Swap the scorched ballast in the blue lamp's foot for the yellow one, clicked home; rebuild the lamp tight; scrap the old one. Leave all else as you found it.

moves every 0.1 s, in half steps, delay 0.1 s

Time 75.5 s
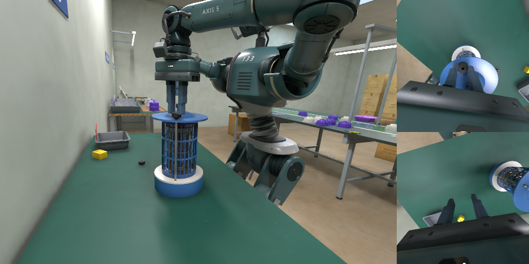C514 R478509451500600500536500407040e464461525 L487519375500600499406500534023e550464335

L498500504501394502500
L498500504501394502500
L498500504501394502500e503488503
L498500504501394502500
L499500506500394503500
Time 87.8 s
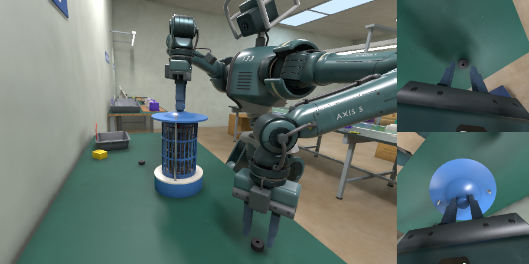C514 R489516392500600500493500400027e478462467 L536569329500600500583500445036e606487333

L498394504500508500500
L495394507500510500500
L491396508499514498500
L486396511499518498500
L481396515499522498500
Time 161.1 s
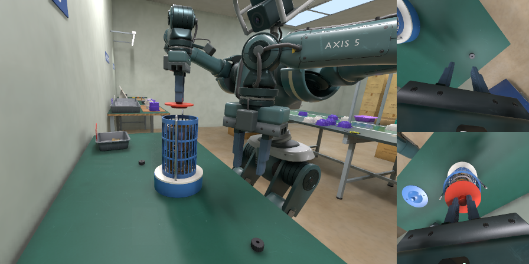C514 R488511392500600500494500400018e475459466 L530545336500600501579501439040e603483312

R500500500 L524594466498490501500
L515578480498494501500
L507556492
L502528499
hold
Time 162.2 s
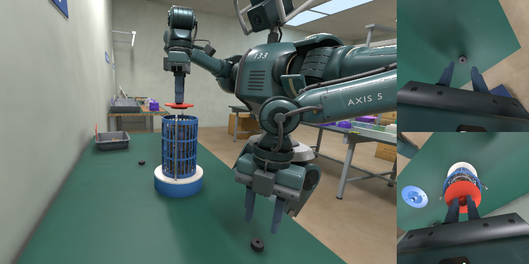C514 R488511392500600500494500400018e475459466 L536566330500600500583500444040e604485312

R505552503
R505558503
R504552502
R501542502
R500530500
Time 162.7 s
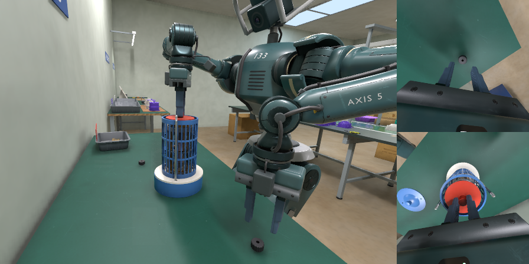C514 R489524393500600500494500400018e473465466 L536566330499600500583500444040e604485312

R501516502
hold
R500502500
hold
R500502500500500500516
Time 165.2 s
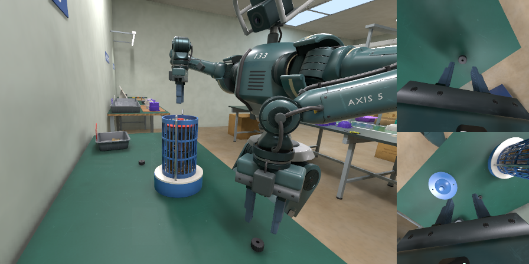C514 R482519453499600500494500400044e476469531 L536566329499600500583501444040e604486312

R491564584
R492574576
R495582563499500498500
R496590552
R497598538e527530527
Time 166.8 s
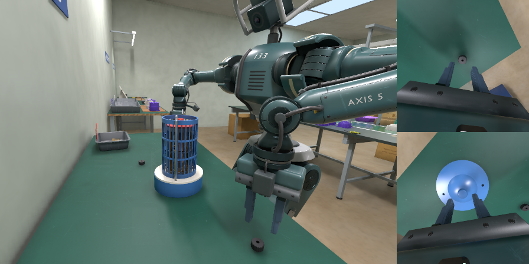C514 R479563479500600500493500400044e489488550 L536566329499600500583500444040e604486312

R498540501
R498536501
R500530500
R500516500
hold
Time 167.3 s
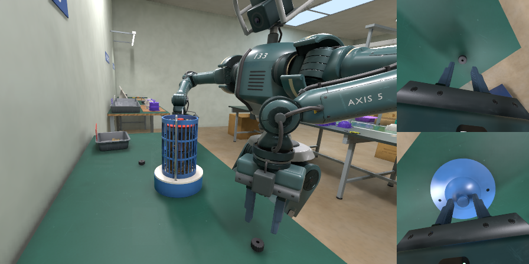C514 R479573479500600500493500400044e488491549 L536566329500600500583500444040e604486312

R500500500
R500500500501500502460
R500500500501500502460
R502500499500500500460
R502500499500500500466
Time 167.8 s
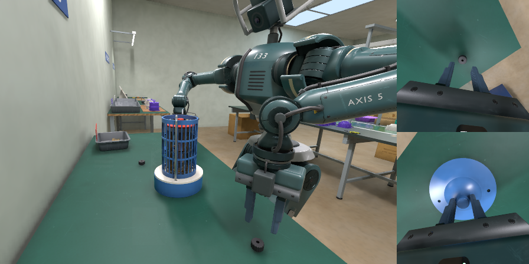C514 R479573479500600500493500400028e488491549 L536566329499600500583500444040e604486312

hold
hold
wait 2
R500472500 L498516501
R500442500 L500532503
R499418496 L500538503e481504495
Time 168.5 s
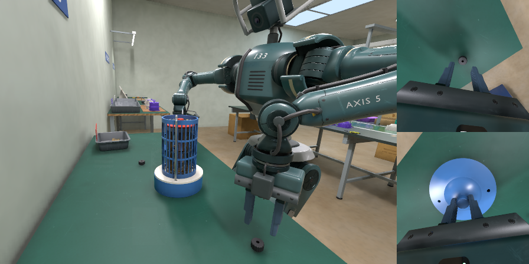C514 R479567479500600500493500400027e489489550 L535569330500600500583500444040e603485312

R499400493e506466508 L498538504
R500394487e498460501 L500534503e483506498
R502394480 L500526500500500500460e489508499
R505398471 L500516500e493506501
R504400463 Le498500501
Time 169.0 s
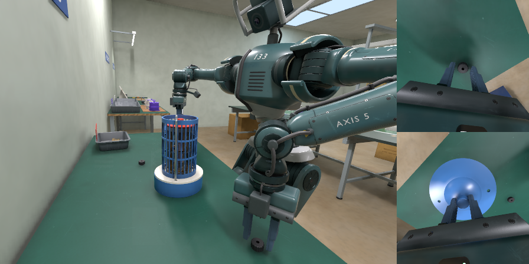C514 R480539475499600500493500400027e488479549 L535577330500600500583500444027e599486311

R505404455 L500500500
R506410447
R507416435
R508426427
R509434416
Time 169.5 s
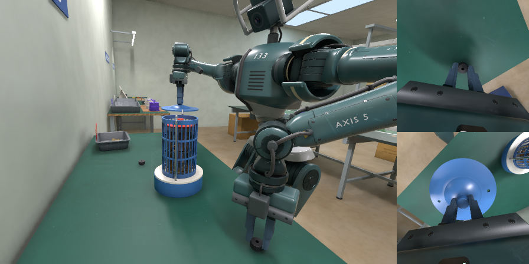C514 R482515459500600500493500400027e478467533 L535577330500600500583500444023e599487311

R511444409
R512456403
R513464402e481462400
R514470399e490464398
R512476397e497470397
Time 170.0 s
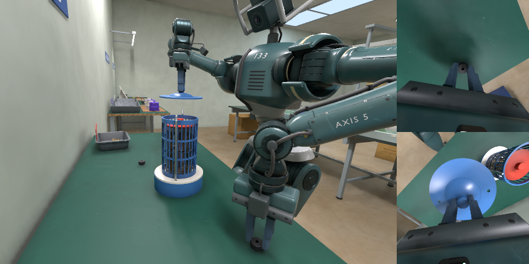C514 R485503433500600500494500400027e472456506 L535577330500600500583500444023e599487311

R511484396e501478396
R512492397
R512508403
R509524416
R506538444
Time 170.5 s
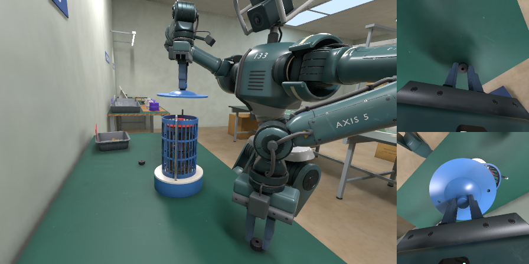C514 R489503406500600501494501400027e473454479 L535577330500600500583500444023e599486311

R503542475
R499526493
R500508500
hold
hold
hold
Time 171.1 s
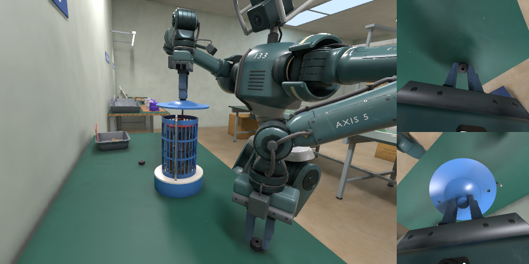C514 R489509402500600500494500400027e473457475 L535577330500600500583500444023e599486311

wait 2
R496502480 L500474500
R495504458 L500444500500498500500
R495506453 L500420500
R496506460 L498404501500496500500
R498508478 L495396504499490498500
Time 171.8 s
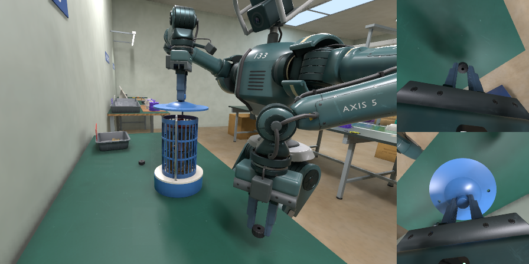C514 R488510394500600500494500400027e475458467 L535564330499600500584500445023e605486313

R499510493 L495394507500486497500
R500510500 L492398509500480497500
R501510502 L488400510500474500500
R500512500 L483406511500470500500
R500514500 L482416512499466498500
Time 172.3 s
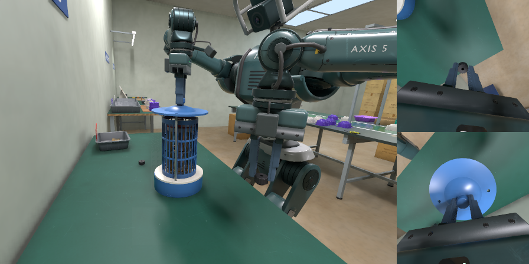C514 R488512392500600500494500400027e475459466 L532535332499600500592501462023e604483312

L480430514500464497500
R500508503 L479440515500464500500
L479448515500464500500
L479456515500464500500
L480464514500464500500e472472500
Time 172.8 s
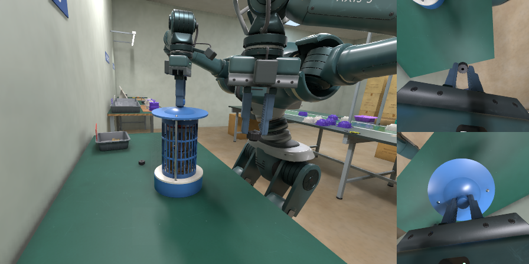C514 R488513392500600501494501400027e475460466 L527518336500600500600500495023e594477311

L480468514500464500500e474474500
Re500496503 L481472515500464500500
L479476515500464500500
L480478514500466500500
L482482512500468500500
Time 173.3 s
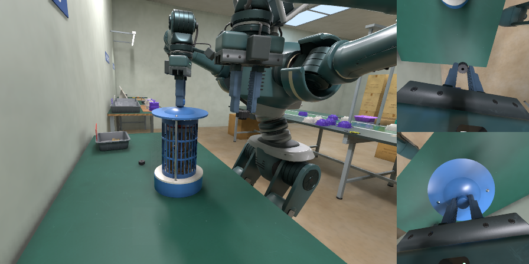C514 R488513392500600500494500400027e475459466 L521510340500600500596500528023e587471311

L489490509500480500500
hold
hold
hold
R500488503
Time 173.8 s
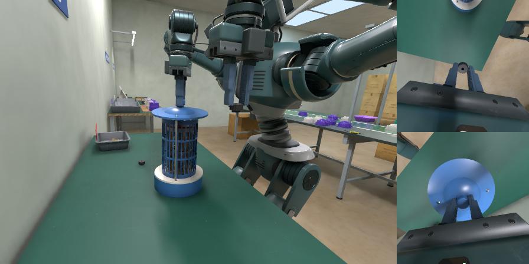C514 R488513392500600500494500400027e475459466 L519508341500600500592500540023e585470311

R501472507
R508462529
R516466554
R520478576
R526488590
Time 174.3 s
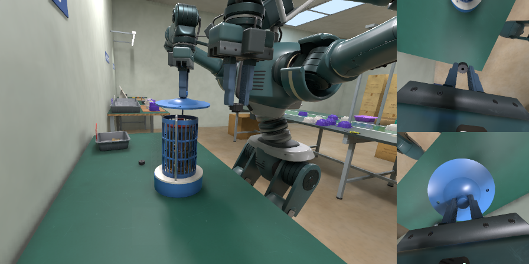C514 R491506403500600500494500400027e473455476 L519508341500600500592500540023e585470311

R528494595
R528496595
R528498595e499494585
R528500598e503496587
R528502595e507502585
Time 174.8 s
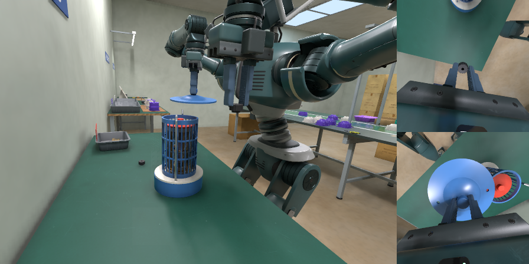C514 R498506429499600499494499400027e472454499 L519508341500600500592500540023e585470311

R526504590e510506582
R521504571
R515502550
R507500525
hold
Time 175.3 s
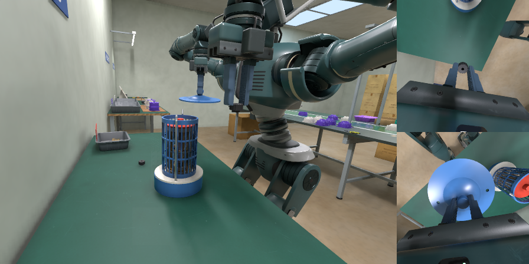C514 R503507446499600500494500400027e474456515 L519508341500600500592500540023e585470311

hold
hold
hold
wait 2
R491496473
R482494445
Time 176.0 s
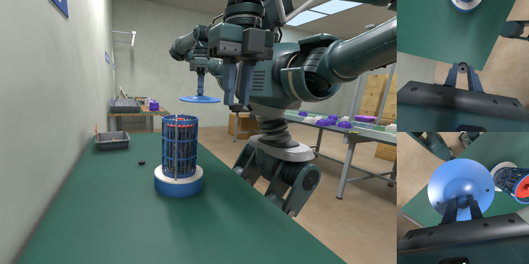C514 R502506444500600500494500400027e473455513 L519508342500600500592500540023e585470311

R473492422
R467492408e493490418
R465494402500498500500e497492413
R465496400e499498413
R465502400498498501500e502504413
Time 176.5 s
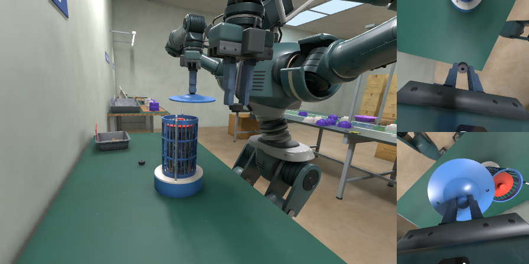C514 R494505419500600501494501400027e472454490 L519508341500600500592500540023e585470311

R466510407e506508418
R473518429e505512439
R483524457e503514462 L500500500
R492516481
hold
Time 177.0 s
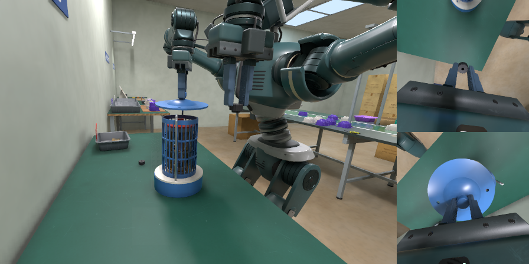C514 R488509403500600500495500400027e473457476 L519508341500600500592500540023e585470311

hold
hold
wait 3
R500502477
R498504456
R499506447
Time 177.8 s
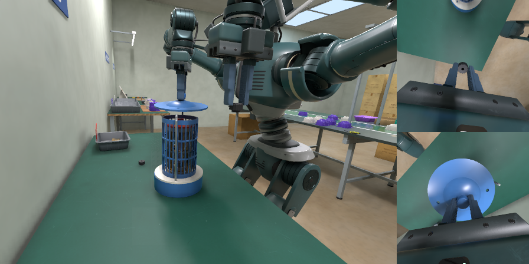C514 R488510398500600500495500400027e474457472 L519508341500600500592500540023e585470311

R498506456
R500508477
R499508493
R500510500
R500510500
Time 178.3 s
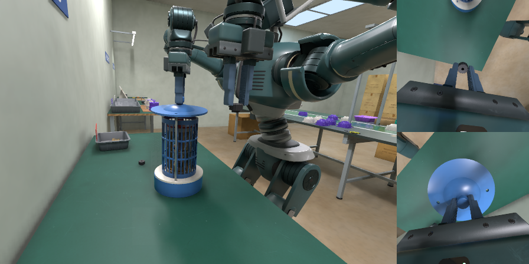C514 R488512392500600500495500400027e475459466 L519508341500600500592500540023e585470311

R500512500
R501512502
hold
hold
hold
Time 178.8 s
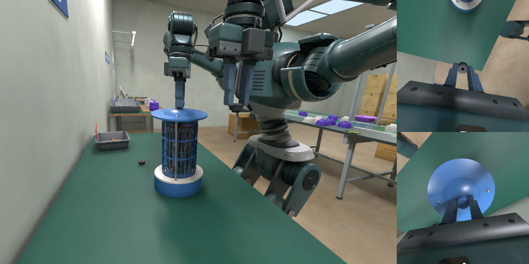C514 R488514392500600500495500400027e475460466 L519508341500600500592500540023e585470311

R500508500
R500518500500500500511
R500514500
hold
hold
hold
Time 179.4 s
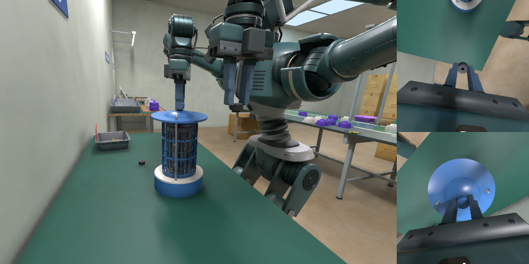C514 R488516392500600499495499400027e474461466 L519508341500600500592500540023e585470311

hold
hold
hold
R500494500
R500472500
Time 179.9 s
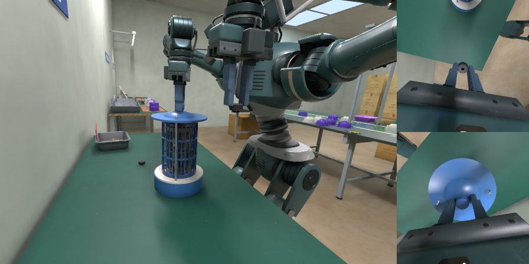C514 R488517392500600500495500400038e474461466 L519508341500600500592500540023e585470311

R497448503
R486442511500496500500
R470450527500490500500 L497500503
R450478546500486500500 L479498519
R434506561500482500503 L460498540
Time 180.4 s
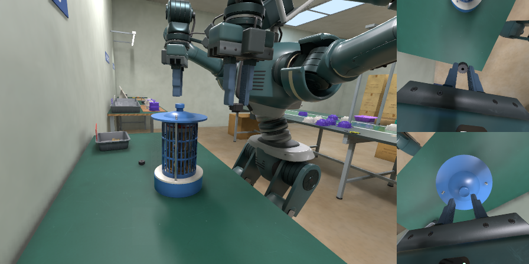C514 R484505396500600500500500400038e474457472 L519508342500600500592500540023e583469311

R426532567500478500500e476520569 L440498559
R426544567500478500500 L428498571
R432552565500480500500 L424502574
R434560561502480499500 L424506574
R437568556501482502500 L425512573e410476542
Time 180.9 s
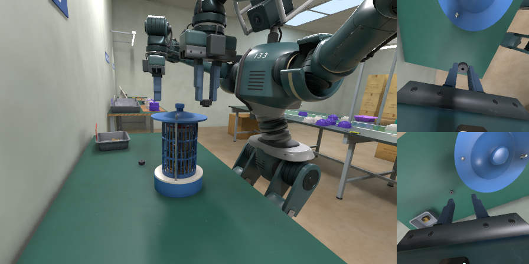C514 R464515414500600499519499402041e468465490 L501508359501600500592499540023e558462317

R445576552501484502500 L433520567
R452584546500486500500 L455528546
R459592538500488500500 L476532522
R467598529500490500500 L491522505
R476600522500492500500
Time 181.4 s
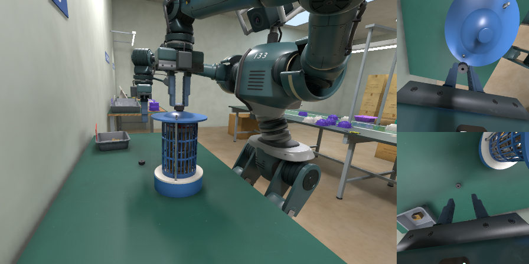C514 R451538426500600500532500405041e466478500 L488515371500600500592500540023e545461324

R483600517
R487600513501498502500e499538496
R495582507e501534494
R498558501e501526494
R500528500
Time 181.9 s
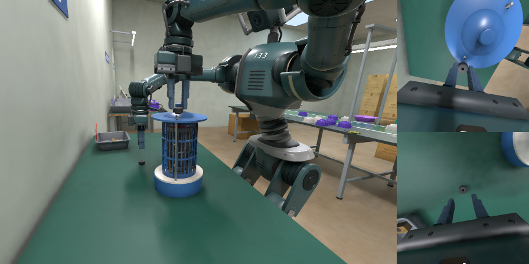C514 R447563429500600501535500406041e466489499 L488515371500600500592500539023e545461324

hold
R500498500
hold
hold
R500516500 L496504514500512500500
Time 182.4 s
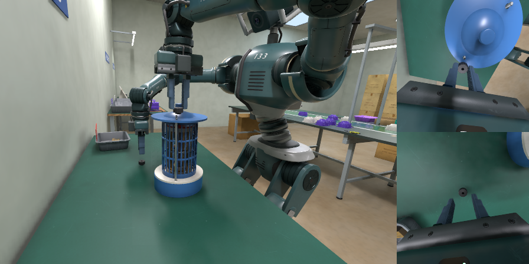C514 R447565429500600500535500406041e466489499 L488515371500600500592500539023e545461324

R500532500 L492506525500522500500
R500540500 L492510519500520500500
R500540500 L496516508500514500500
R500534500 L500518500500512500500
R500526500500498500500 L500524500500514500500
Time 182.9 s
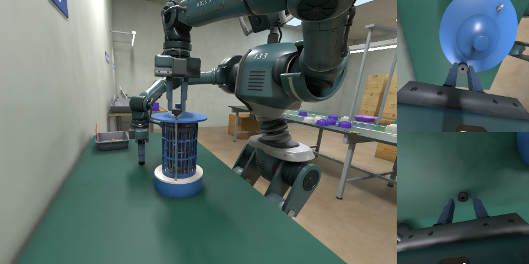C514 R447574429500600500535500406041e466494497 L486516375499600500597501524023e542462325

R499514498 L502526499502510499500
hold
R497502500
R498502501500500500460
hold
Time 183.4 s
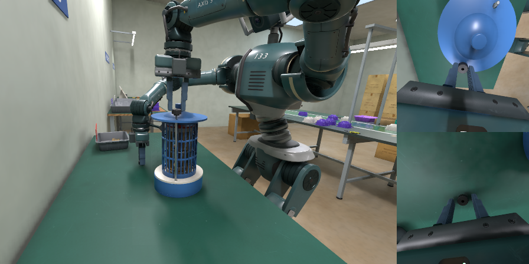C514 R447576430500600500536500407037e466495497 L486516375499600500598501520023e543463325

hold
hold
hold
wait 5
R496502498
hold
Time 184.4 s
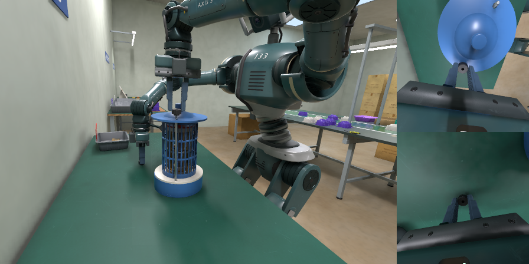C514 R447576430500600500536500407023e466495497 L486516375499600500598501520023e543463325

hold
hold
R499472498 L500514500
R500440500 L500506500500496497500
R505414503499496498500 L500504500499470498500e500490503
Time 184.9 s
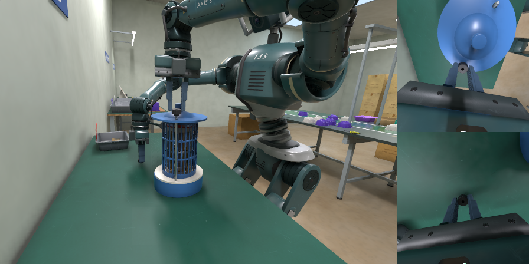C514 R447570429499600500536500407023e466492498 L486516375500600500598500521023e543462325

R512400508499488498500 L502502499500446500500
R520394515502482499500 L502490499500460500500
R528396519502476499500 L502476499
R536400522500470500500 L500478500500498500500
R540406527500466500500
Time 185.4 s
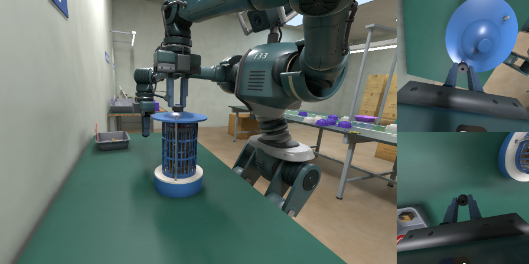C514 R453542434499600499553500415023e467478507 L486513375500600500589500545023e543460326

R541418529502464499500
R544426529502462499500
R545434530502462499500e514466530
R544440532502462499500e515468531
R542446530502462499500
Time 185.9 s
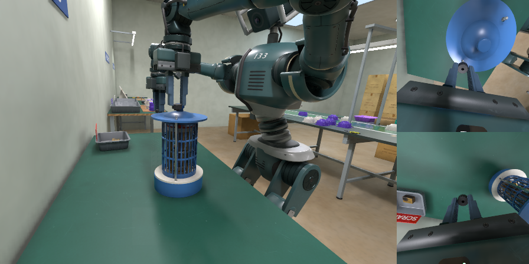C514 R465522442499600500579501439023e470469517 L486513375500600500589500545023e543460326

R544450529499462498500
R544454529499462498500
R542456530502462499500
R539462525502466499500
R532470520502472499500
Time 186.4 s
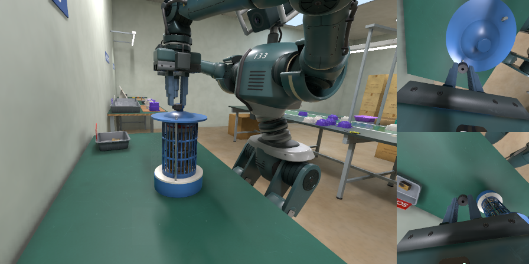C514 R476509450500600500595500470023e474465524 L487513375500600500589500545023e543460326

R518484513500484500500
hold
hold
hold
R500500500 L502488490500504500500
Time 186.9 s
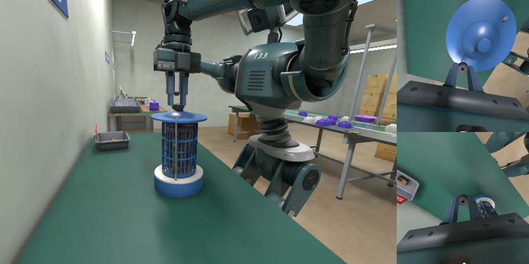C514 R478507452500600500597500477023e475465526 L486513375500600500589500545023e543460326

L506480482500508500500
L508488481500508500500
L506506485500508500500
L504520492
L500528497
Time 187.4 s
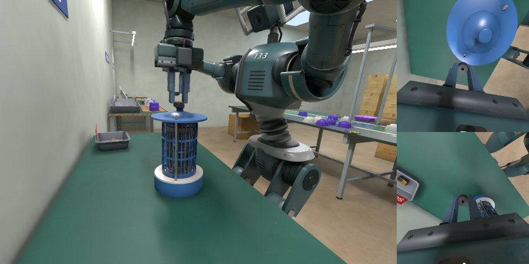C514 R479507452500600500597500477023e475465526 L488512371500600500592500539023e546461324

L499518498
L500506500
hold
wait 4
L496502508500508500500
L494504518500514500500
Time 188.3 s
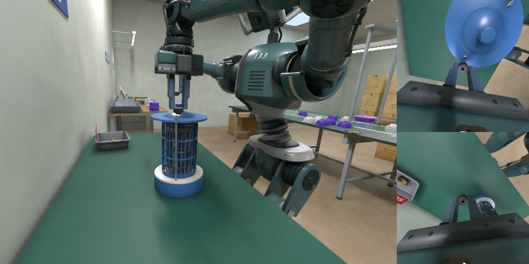C514 R479507452500600500597500477023e475465526 L488515371500600500592500539023e545462324

L492504522500514500500
L491504518500512500500e486494511
L495508509500510500500
L500512503500510500500
L502518499500512500500
